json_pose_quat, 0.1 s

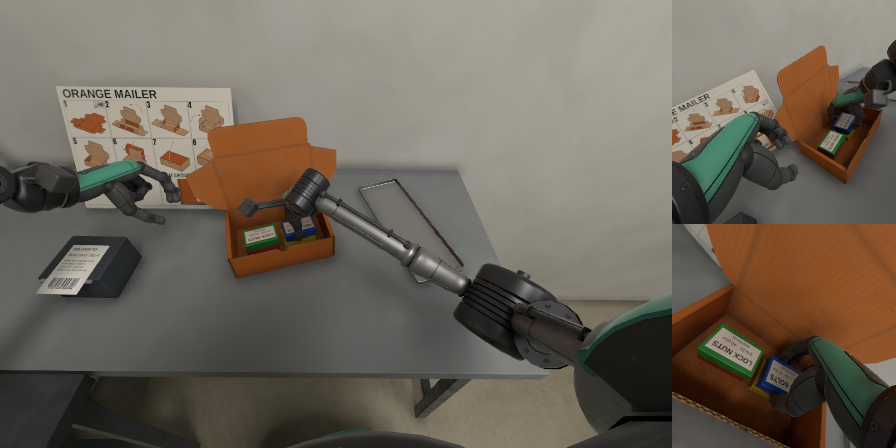R 566 -59 896, 1 0 -100, 100 3 1, 45, tips 15 18 124, 24 77 125, 6 79 125, -10 43 56, -22 42 51. L 544 173 1040, 2 -39 -92, -87 45 -21, 32, tips 15 -23 125, 24 -70 125, 6 -71 125, -10 -40 66, -22 -39 59. Base. Head -16 46. Camera 91 -22 1415, 65 -19 -74, -27 -96 1
{"right": {"position": [0.566, -0.059, 0.896], "rotation": [0.002, 0.698, 0.716, 0.003], "gripper": 0.045, "thumb": [0.015, 0.018, 0.124], "index": [0.024, 0.077, 0.125], "middle": [0.006, 0.079, 0.125], "ring": [-0.010, 0.043, 0.056], "little": [-0.022, 0.042, 0.051]}, "left": {"position": [0.544, 0.173, 1.040], "rotation": [0.091, 0.494, -0.846, 0.179], "gripper": 0.032, "thumb": [0.015, -0.023, 0.125], "index": [0.024, -0.070, 0.125], "middle": [0.006, -0.071, 0.125], "ring": [-0.010, -0.040, 0.066], "little": [-0.022, -0.039, 0.059]}, "base": [0.000, 0.000, 0.000], "head": [-0.271, 0.797]}

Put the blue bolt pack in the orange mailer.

{"right": {"gripper": 0.030, "thumb": [0.017, 0.028, 0.122], "index": [0.023, 0.071, 0.124], "middle": [0.006, 0.075, 0.124], "ring": [-0.010, 0.042, 0.056], "little": [-0.021, 0.042, 0.051]}, "left": {"little": [-0.021, -0.039, 0.059]}}
